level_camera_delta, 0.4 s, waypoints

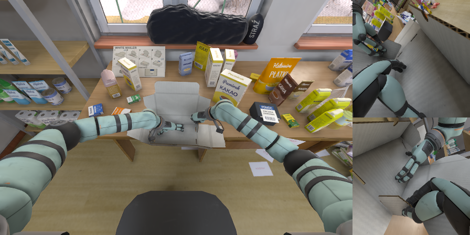R 111 579 406, 6 95 32, -98 0 18, 0, tips 11 30 104, 18 38 104, 3 41 103. L -30 636 373, -1 99 15, -98 2 -19, 81, tips 12 27 93, 17 -105 94, 3 -106 94. Base. Head 0 48. Camera 1397, 0 80 60, 100 0 0

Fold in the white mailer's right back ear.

R502512496498500500500t508536479i496477484m501490495 L497514501499500503500t501485508i500511506m501507503 B500500500
